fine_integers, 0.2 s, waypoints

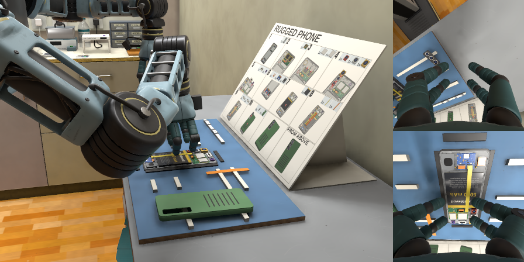R 423 -6 40, 9 -2 -100, 0 100 -2, 40, tips 19 -28 113, 19 28 112, -19 28 113, -19 -27 112. L 402 295 116, 0 0 -100, 50 87 0, 34, tips 19 25 131, 19 -25 131, -19 -25 131, -19 25 131. Base. Camera 264 -749 384, 23 90 -36, 97 -24 2
42337,-570,4019,-68,30482,-342,3952,1857,-2817,11339,1857,2756,11237,-1857,2756,11261,-1857,-2735,11236,40203,29511,11561,8048,30363,9,3401,1859,2526,13128,1857,-2495,13059,-1857,-2506,13103,-1857,2495,13066,0,0,0

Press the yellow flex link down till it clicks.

42214,-2468,4130,-103,30990,-808,6062,1859,-4031,12412,1857,4084,12479,-1857,4087,12503,-1857,-4072,12479,40208,29504,11564,8047,30363,14,3438,1859,2534,13161,1857,-2533,13067,-1857,-2542,13065,-1857,2530,13073,-10,6,-2
